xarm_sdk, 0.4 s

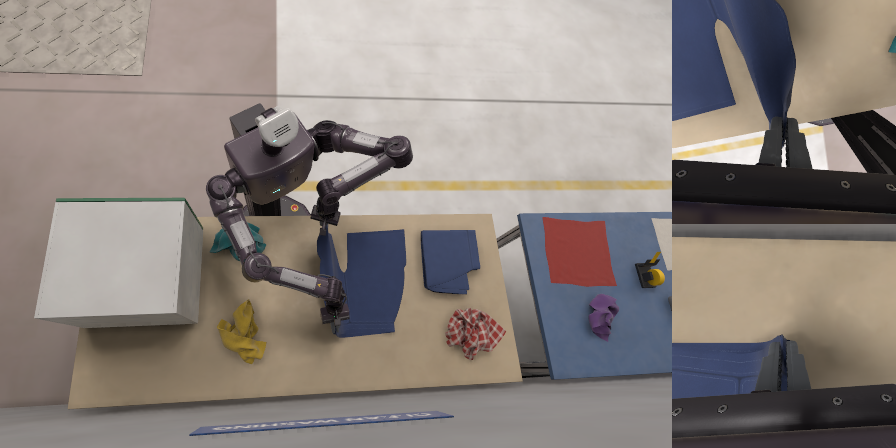R 692 -98 941, 53 -22 -82, -38 -92 0, 5. L 308 81 1065, 0 -1 -100, -74 -67 1, 4. Base. Camera 719 -334 2686, -22 27 -94, 55 83 10
right.set_servo_cartesian([691.7, -98.4, 940.9, 179.8, -34.8, -22.4])
right.set_gripper_position(42)
left.set_servo_cartesian([308.2, 80.8, 1065.1, 179.7, -0.2, -47.8])
left.set_gripper_position(30)
base.move(0.0, 0.0, 0.0)

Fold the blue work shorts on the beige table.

right.set_servo_cartesian([694.8, -92.0, 946.0, 179.7, -34.8, -22.8])
right.set_gripper_position(32)
left.set_servo_cartesian([316.2, 98.2, 1072.1, 179.6, 0.1, -46.1])
left.set_gripper_position(26)
base.move(0.0, 0.2, 0.0)
